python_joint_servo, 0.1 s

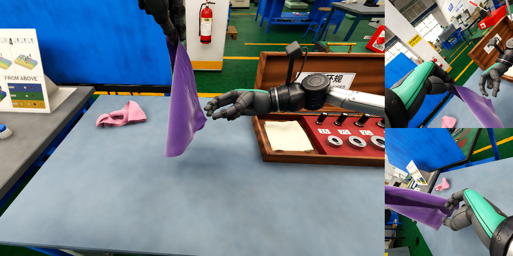R joints 99 56 -102 102 153 -34 22, 486 -22 173, -46 85 -25, 87 38 -32, 26, tips 15 27 124, 24 68 126, 6 67 125, -10 40 66, -22 39 60. L joints 89 43 -44 126 58 -86 46, 476 60 354, 39 -17 -91, -83 37 -42, 0, tips 14 -41 126, 24 -50 126, 5 -49 126, -10 -43 56, -22 -42 51. Torso joints 229. Base. Head 4 36. Camera 149 6 443, 72 6 -70, 7 -100 -1
right.servo_j([1.733, 0.971, -1.778, 1.782, 2.675, -0.598, 0.376])
right.gripper.move(0.026)
right.move_thumb(0.015, 0.027, 0.124)
right.move_index(0.024, 0.068, 0.126)
right.move_middle(0.006, 0.067, 0.125)
right.move_ring(-0.010, 0.040, 0.066)
right.move_little(-0.022, 0.039, 0.060)
left.servo_j([1.551, 0.755, -0.774, 2.206, 1.016, -1.509, 0.808])
left.gripper.move(0.000)
left.move_thumb(0.014, -0.041, 0.126)
left.move_index(0.024, -0.050, 0.126)
left.move_middle(0.005, -0.049, 0.126)
left.move_ring(-0.010, -0.043, 0.056)
left.move_little(-0.022, -0.042, 0.051)
torso.move(0.229)
base.move(0.000, 0.000, 0.000)
head.move(0.071, 0.627)

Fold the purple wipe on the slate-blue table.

right.servo_j([1.697, 0.965, -1.749, 1.806, 2.628, -0.571, 0.412])
right.move_thumb(0.015, 0.027, 0.125)
right.move_index(0.024, 0.067, 0.125)
right.move_middle(0.006, 0.068, 0.125)
right.move_little(-0.021, 0.039, 0.060)
left.servo_j([1.549, 0.756, -0.774, 2.208, 1.015, -1.508, 0.809])
left.move_thumb(0.017, -0.064, 0.117)
left.move_index(0.021, -0.039, 0.122)
left.move_middle(0.005, -0.039, 0.120)
left.move_little(-0.021, -0.042, 0.051)
torso.move(0.230)
